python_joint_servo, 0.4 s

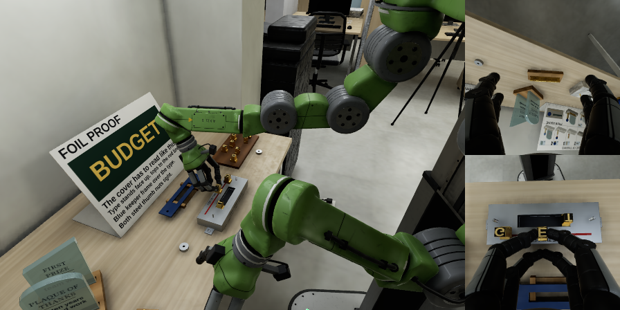R joints 4 29 44 18 116 162 35, 524 -193 879, -45 16 -88, 33 95 0, 9, tips 19 -12 145, 18 13 146, -18 5 145, -18 -5 145. L joints 4 -45 80 89 140 119 49, 479 227 986, 47 3 -88, -7 100 0, 126, tips 18 74 147, 18 -74 147, -18 -74 147, -18 74 147. Torso joints 714. Base. Camera 415 487 1478, 5 -82 -57, -100 -6 -1
right.servo_j([0.063, 0.498, 0.764, 0.313, 2.032, 2.820, 0.619])
right.gripper.move(0.009)
right.move_thumb(0.019, -0.012, 0.145)
right.move_index(0.018, 0.013, 0.146)
right.move_middle(-0.018, 0.005, 0.145)
right.move_ring(-0.018, -0.005, 0.145)
left.servo_j([0.075, -0.780, 1.401, 1.553, 2.441, 2.073, 0.864])
left.gripper.move(0.126)
left.move_thumb(0.018, 0.074, 0.147)
left.move_index(0.018, -0.074, 0.147)
left.move_middle(-0.018, -0.074, 0.147)
left.move_ring(-0.018, 0.074, 0.147)
torso.move(0.714)
base.move(0.000, 0.000, 0.000)

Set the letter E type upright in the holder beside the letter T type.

right.servo_j([0.052, 0.440, 0.783, 0.365, 2.093, 2.730, 0.715])
right.gripper.move(0.000)
right.move_thumb(0.019, 0.014, 0.130)
right.move_index(0.018, -0.025, 0.122)
right.move_middle(-0.018, -0.030, 0.120)
right.move_ring(-0.018, 0.030, 0.120)
left.servo_j([0.075, -0.767, 1.379, 1.564, 2.439, 2.077, 0.862])
torso.move(0.716)
